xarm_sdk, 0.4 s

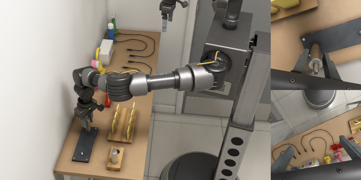R 362 -138 415, 0 0 -100, 0 100 0, 110. L 607 363 83, 0 0 -100, 32 95 0, 34. Base. Camera 36 1358 1239, 24 -73 -64, -95 -33 2
right.set_servo_cartesian([361.5, -138.1, 414.9, 180.0, 0.0, -180.0])
right.set_gripper_position(850)
left.set_servo_cartesian([606.8, 363.4, 82.8, 179.9, 0.1, 161.5])
left.set_gripper_position(264)
base.move(0.0, 0.0, 0.0)

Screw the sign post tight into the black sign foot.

right.set_servo_cartesian([361.4, -138.1, 414.8, 180.0, 0.0, -180.0])
left.set_servo_cartesian([606.2, 363.3, 82.4, 179.9, 0.0, 204.2])
left.set_gripper_position(1)
base.move(0.1, 0.0, 0.0)
